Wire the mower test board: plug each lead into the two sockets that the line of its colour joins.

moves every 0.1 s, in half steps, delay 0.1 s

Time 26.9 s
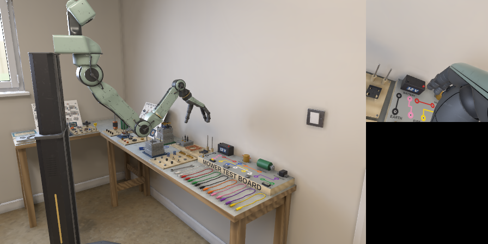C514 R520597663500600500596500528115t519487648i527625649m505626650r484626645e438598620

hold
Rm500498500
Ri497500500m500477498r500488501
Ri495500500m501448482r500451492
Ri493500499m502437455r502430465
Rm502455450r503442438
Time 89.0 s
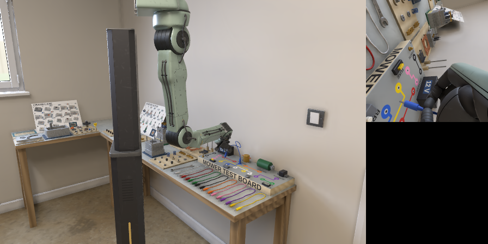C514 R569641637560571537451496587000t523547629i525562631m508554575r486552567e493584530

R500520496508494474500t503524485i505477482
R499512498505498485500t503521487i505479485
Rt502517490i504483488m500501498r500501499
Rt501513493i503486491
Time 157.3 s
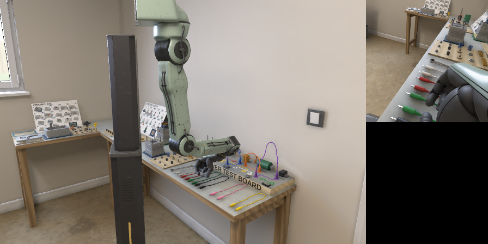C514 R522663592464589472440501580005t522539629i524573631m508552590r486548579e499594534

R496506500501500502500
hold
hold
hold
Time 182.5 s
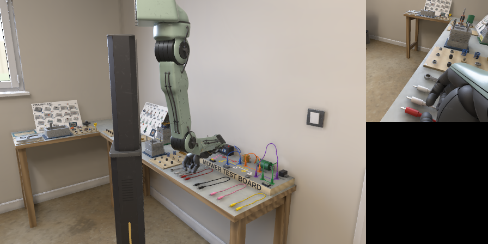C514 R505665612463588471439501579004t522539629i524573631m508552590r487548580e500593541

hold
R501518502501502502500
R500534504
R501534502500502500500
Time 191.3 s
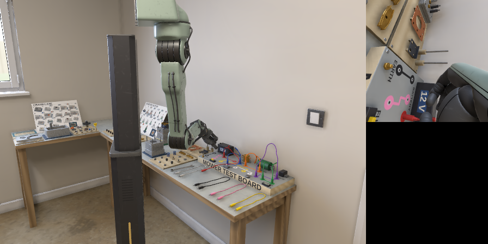C514 R551641660567575505491501600004t523539629i524573631m508553590r487548580e494593545

R429494440495488543500
R428502432495488545500
R432506431493488546500
R449512447493490539500
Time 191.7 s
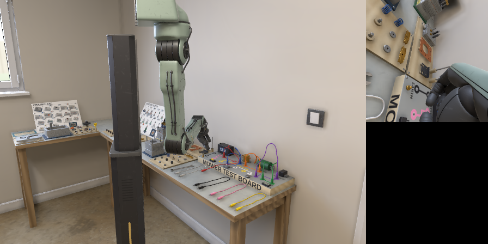C514 R534641646538592507482500598004t523539629i524573631m508553590r487548580e491594533

R469516468494492529500
R486514485496496516500
hold
R499500498
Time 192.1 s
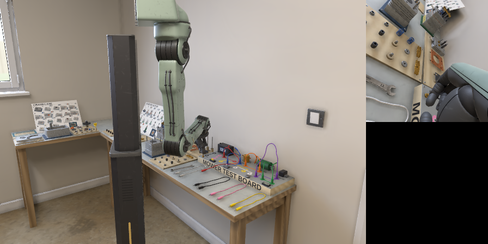C514 R529644641526596506478500597004t523539629i524573631m508553590r487548580e491594531

hold
R499500498501500502500
R508492493502500508500
R517482482505502516500
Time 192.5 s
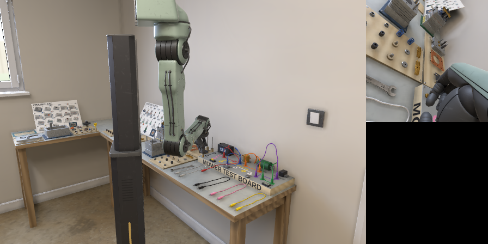C514 R530643640523597507478499598004t523539629i524573631m508553590r487548580e491595531

R529502463506502525500
R540538447506504529500
R542564449507504531500
R533576461507504531500
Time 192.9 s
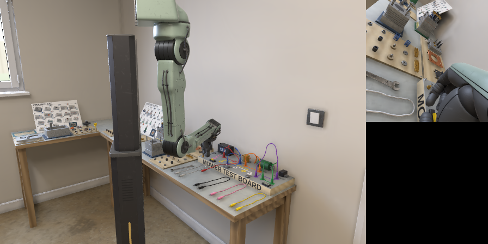C514 R536650631502599511481489598004t523539629i524573631m508553590r487548580e491595529

R520566479505502523500
R510548489504502514500
R502526496502502508500
hold
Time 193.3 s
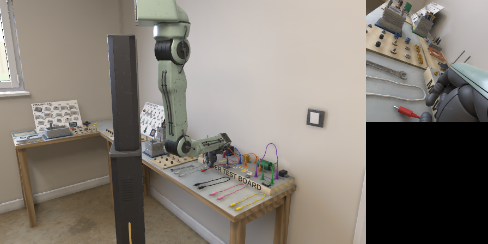C514 R538661628489598515485483597004t523539629i524573631m508553590r487548580e494594531

hold
R501516502498500501500
R503534505499500503500
R501536506
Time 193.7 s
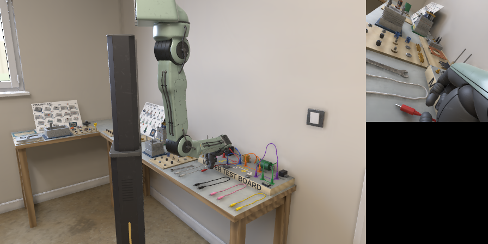C514 R539664629488598515485483597004t523539629i524573631m508553590r487548580e496594532

R500528504
R499514503
hold
hold
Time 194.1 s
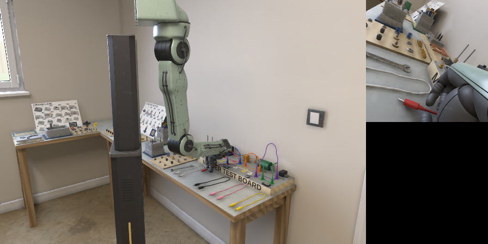C514 R539668629488598515485483597004t523539629i524573631m508553590r487548580e497594534

hold
Rt499501500i500498500
R500498500t500504500i501495500
Rt500504500
R500500500t500504500i500495500
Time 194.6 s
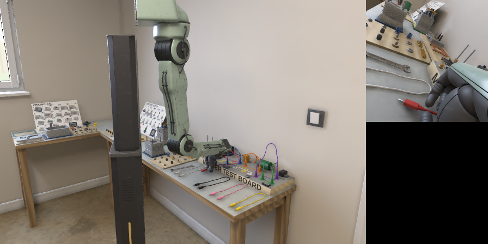C514 R538668629488598515485483597000t522542629i525569631m508553590r487548580e496594533

Rt500503500i500495500
Rt500503500i501495500
Rt500504500i501495500
R500498500t500504500i501495499
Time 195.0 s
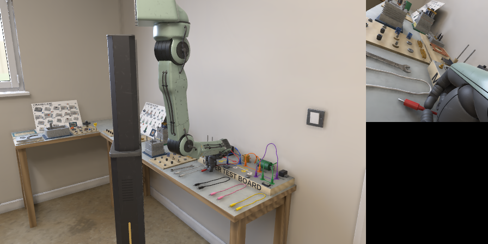C514 R539668629488598515485483597000t523545629i525564631m508553590r487548580e497594533

R500486500t500505499i501495498
R500472500t500502498i500497498m500500499
R500466500t500506496i501494496m500500497r500500498
R500470500t501509494i502491494m500499496r500500496
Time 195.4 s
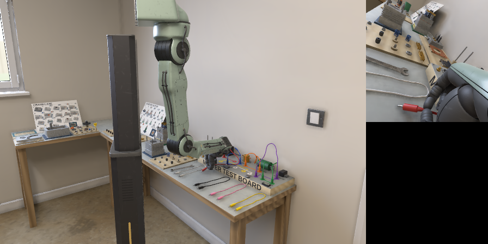C514 R539663629488598515485483597000t523546629i525563631m508553589r487548579e496594533

R499482498t501509495m500500496
Rt500507496i500493496m500500496r500500496
Rt499505498i499495498m500500496r500500497
Rm500500496r500500497
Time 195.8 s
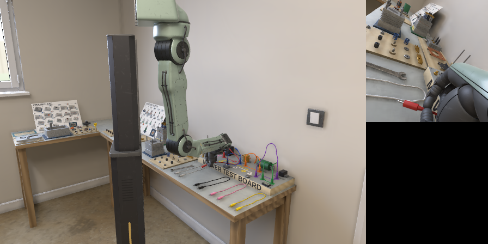C514 R539661629488598515485483597000t523546629i525563631m508553583r487549574e495594532

Rm500500496r500501497
Rm500500496r500501497
Ri501495497m500500497r500501497
R500496500499498498500t500507496i501494496m500501498r500501498
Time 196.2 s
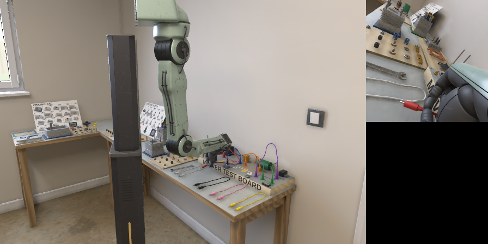C514 R539661629488598515485483597000t523546629i525563631m508553578r487550570e495594532

R501478502501498490500t501511494i502490494r500501499
R505454504505496481500t502516491i503486491r500501499
R513430506506494468500t502514492i503487492m500500499r500501498
R525412510508494460500t501513493i502488493
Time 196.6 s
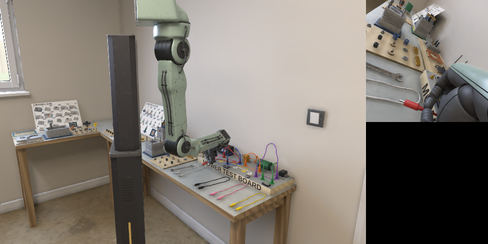C514 R541651630502598517480484597000t523546629i525562631m508554577r487551569e492595529

R540410516510492454500t501514492i503487492m500500499
R553416522510492452500t502517490i503485490
R566426528510492452500t501516490m500501499r500501499
R575436531509492453500t501514492i503487492
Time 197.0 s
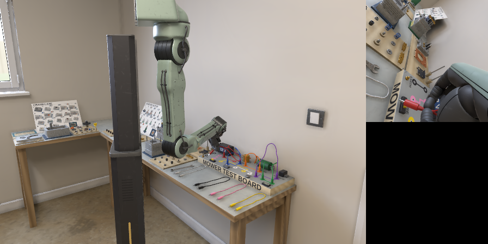C514 R553632635535590526468486594000t523546629i525562631m508554576r486552567e491595529

R581448533509494453500i503488492
R585462535509494453500t501513493i502488493
R585486535509494453500t501515491i503486491
R581508533510494452500t502518489i503484489
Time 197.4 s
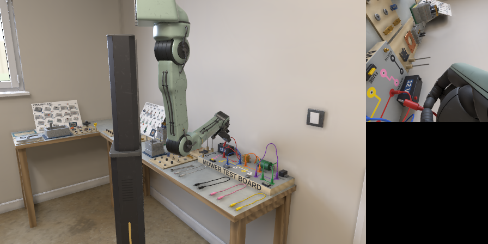C514 R573623643563570533460493591000t524546629i526562631m508554576r486552567e496594534

R559536525509494457500t502520488i503482487
R537562515506494464500t502522486i504480485
R516576504504498476500t503524484i505478483
R503576498t503525483i505477483
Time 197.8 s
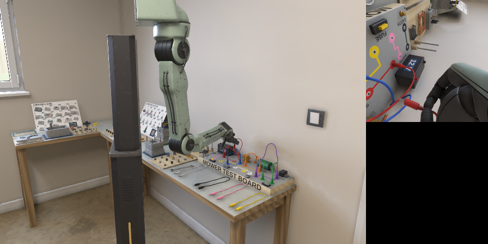C514 R584633647578549539455500589000t523547629i525562630m508554576r486552567e498594536

R498566497
R499550498
R500528500t503524484i505478484
Rt502520487i504481487m500500499r500500499
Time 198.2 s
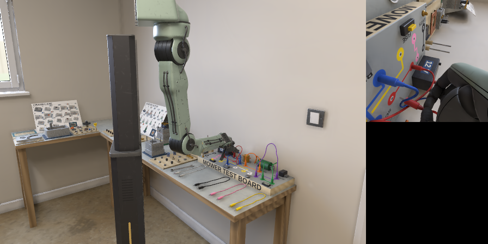C514 R584644647578549539455500590000t523547629i525562631m508554576r486552567e498594536

R499500498t501516490i503485490m500501497r500501498
Rt501512493i503488493m500500498r500501499
Rm500499500
Rr500500501
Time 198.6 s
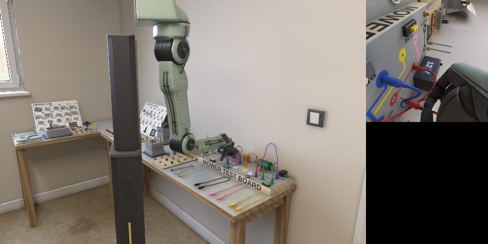C514 R583644647578549539455500590000t523547629i525562631m508554574r487553566e498594536

R503502498m500500502r500499501
R509504495
R509506495
R503508498
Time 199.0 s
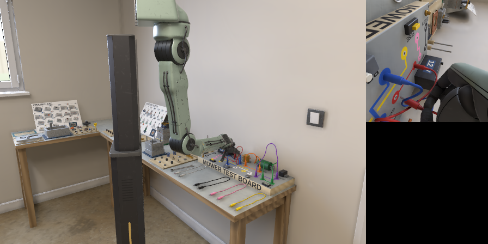C514 R585645646578549539455500590000t523547629i525562631m508554575r487552567e499594537

R502508499
R500508500
R500508500
R500506500
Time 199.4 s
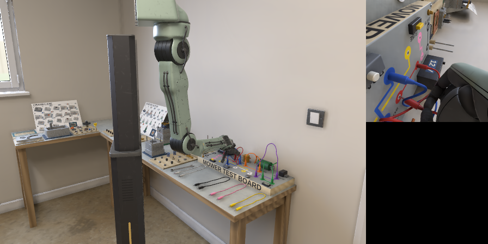C514 R585647646578549539455500590000t523547629i525562631m508554575r487552567e499593537

R497506502
R491506508
R491506508
Rt501516491i503486491r500500501
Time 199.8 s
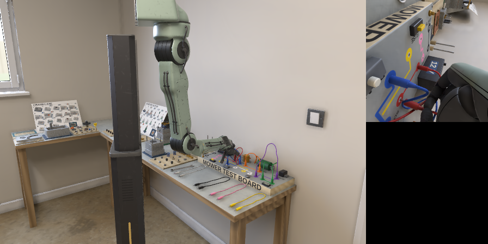C514 R584647647578549539455500590000t523547629i525562631m508554576r487552567e499593537

R498504501t502518489i504484489
Rt502520487i504482487
Rt503522485i505480485
R499510498t503526482i505477482
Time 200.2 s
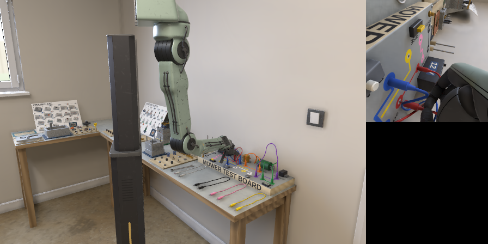C514 R584647648578549539455500590000t523547629i525562631m508554576r487552568e499593537

R501522497
R502532496t503525483
R501536495
R499538494i505477483
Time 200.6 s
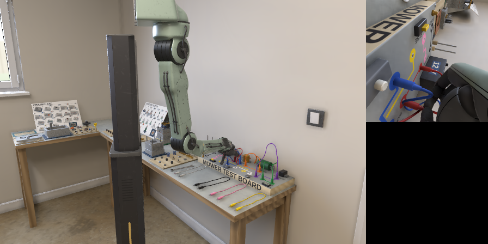C514 R584650647578548539456499590000t523548628i525562630m508554576r487552568e500593539

hold
R496526498
R496518498
R495510499
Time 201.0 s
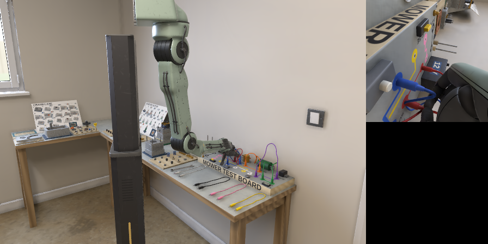C514 R584650647578549539456500590000t523548628i525562630m508554576r487552568e500593538

R496502500
R496498500
hold
hold
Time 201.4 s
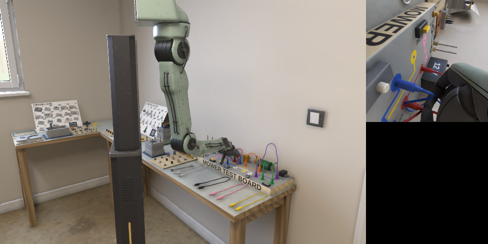C514 R584650647578549539455500590000t523548629i525562630m508554576r487552568e500593538

hold
hold
hold
hold
R500492500
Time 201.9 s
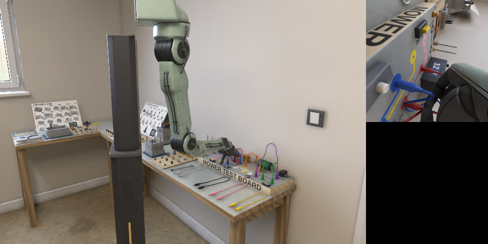C514 R584650647578549539455500590000t523548629i525562630m508554576r487552568e500593538

R500486500
R501494502
R502508499t503523485i505479485
R501516497t503525483i505477483
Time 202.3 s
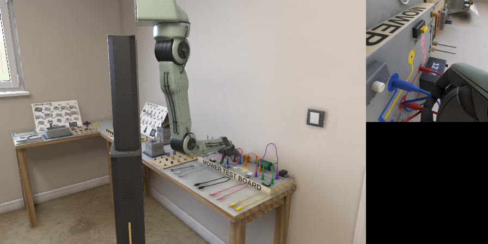C514 R584649648578549539455500590000t523547629i525562630m508554576r487552568e500593538

R500526496
R499534494
R499542494
R499540494
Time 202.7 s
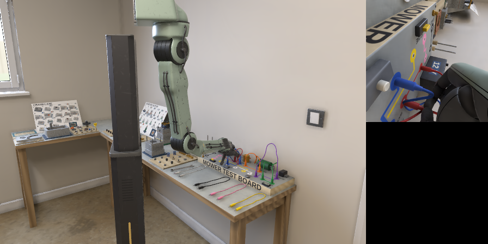C514 R584650647579548539456499590000t523548629i525562630m508554576r487552568e501593539

R497536495
R496528498
R495518499
R496508500
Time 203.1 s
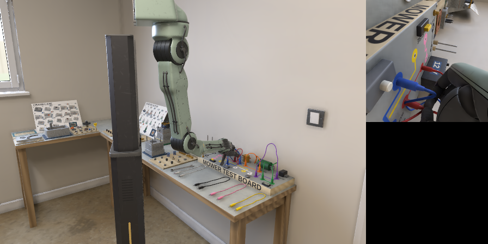C514 R584650647578548539456499590000t523548628i525562630m508554576r487552568e500593538

R496502500
R496500500
hold
hold
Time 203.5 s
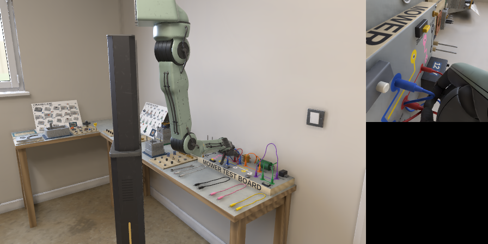C514 R584650648578549539456500590000t523548629i525562630m508554576r487552568e500593538

hold
hold
R500492500
R500484500
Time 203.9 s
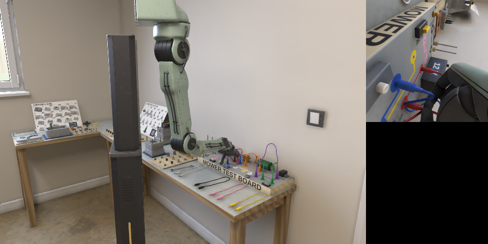C514 R584650647578549539455500589000t523548629i525562630m508554576r487552568e500593538

R500478500t503524484i505478484
R500472500t502520487i504481487m500500499r500500499
R500464500t503522485i505480485
R499462498t502519488i504483488
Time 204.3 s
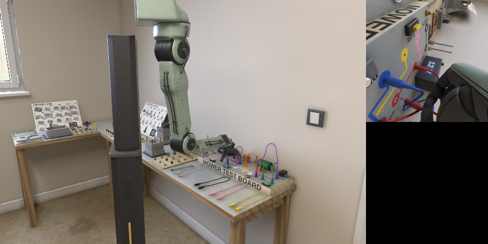C514 R584644648578549539455500589000t523547629i525562630m508554575r487552567e499594537

R500460500t501515491i503486491m500500499r500501499
R500466500t501513492i503488492
R500478500t501514492i503487492m500500501
Rr500499501
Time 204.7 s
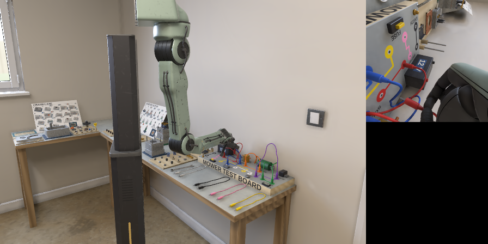C514 R584636647578549539455500590000t523547629i525562631m508554574r487553566e498594536

Rt501515491i503486491
Rt501516491
R501504502t501516490i503485490
R499518503t501517490
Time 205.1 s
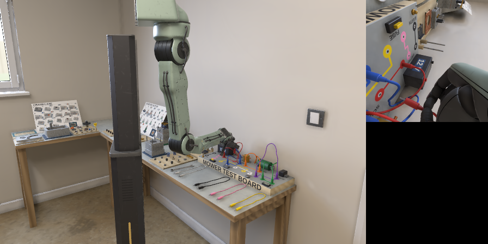C514 R584637647578549539455500590000t523547629i525562631m508554575r487552567e498594536

R498530504i503484489
R498538501t501518489
R501538497t502518489
R507524489t502519488i504483488
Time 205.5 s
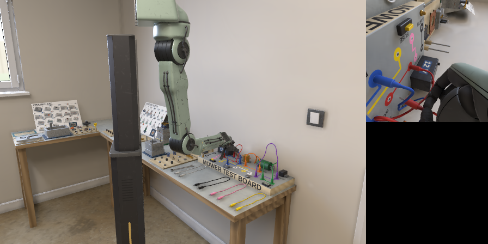C514 R583644648578549539455500590000t523547629i526562631m508554575r487552567e499594537

R512510481
R514504477i504482488
R514500480t502520487i504482487
R504498495
